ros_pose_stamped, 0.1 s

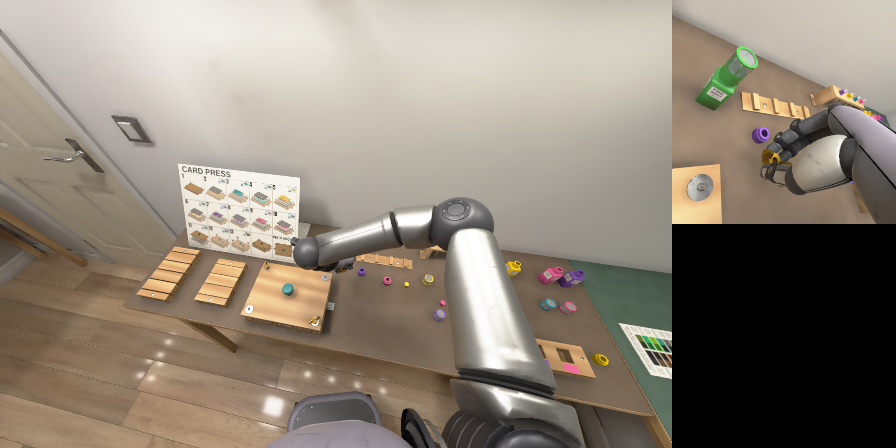R 466 -52 905, 0 0 -100, 49 -87 0, 6, tips 12 29 105, 19 48 105, 5 48 106, -9 36 47. Base. Head -5 49. Camera 129 -8 1491, 66 -6 -75, -9 -100 0
pose: {position: {x: 0.4657, y: -0.0517, z: 0.9052}, orientation: {x: -0.968, y: -0.252, z: 0.000, w: 0.000}}
gripper: {position: 0.0065}
thumb: {thumb_x: 0.0119, thumb_y: 0.0289, thumb_z: 0.1047}
index: {index_x: 0.0192, index_y: 0.0481, index_z: 0.1051}
middle: {middle_x: 0.0047, middle_y: 0.0479, middle_z: 0.1055}
ring: {ring_x: -0.0090, ring_y: 0.0365, ring_z: 0.0469}
base: {forward: 0.0000, left: 0.0000, turn_left: 0.000}
head: {pan: -0.088, tilt: 0.850}

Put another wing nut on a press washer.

pose: {position: {x: 0.4697, y: -0.0044, z: 0.8994}, orientation: {x: -0.967, y: -0.253, z: -0.001, w: 0.002}}
gripper: {position: 0.0000}
thumb: {thumb_x: 0.0120, thumb_y: 0.0441, thumb_z: 0.0997}
index: {index_x: 0.0181, index_y: 0.0414, index_z: 0.1026}
middle: {middle_x: 0.0045, middle_y: 0.0392, middle_z: 0.1015}
base: {forward: -0.0001, left: 0.0000, turn_left: 0.000}
